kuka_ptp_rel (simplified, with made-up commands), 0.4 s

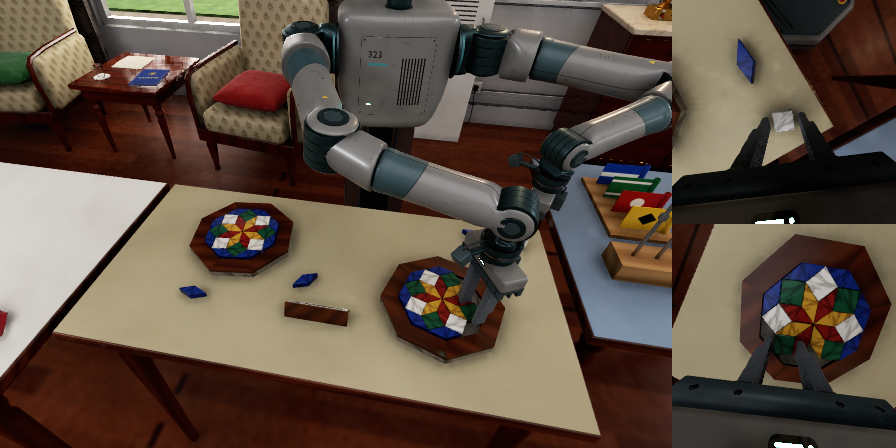R joints 87 -6 -94 60 -91 85 -39, 661 135 42, 0 0 -100, -96 -27 0, 42. L joints 90 65 -104 132 -100 80 -57, 438 320 24, 0 0 -100, -81 58 0, 50. Torso joints 643. Base. Camera 1112 -145 695, -73 0 -68, -1 100 1

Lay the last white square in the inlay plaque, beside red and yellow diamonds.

R: PTP_REL {A1 0.53, A2 0.36, A3 0.29, A4 0.58, A5 0.29, A6 0.43, A7 0.18}
R: GRIP(49.1)
L: PTP_REL {A1 1.16, A2 0.13, A3 0.64, A4 0.21, A5 1.56, A6 0.89, A7 0.03}
L: GRIP(24.2)
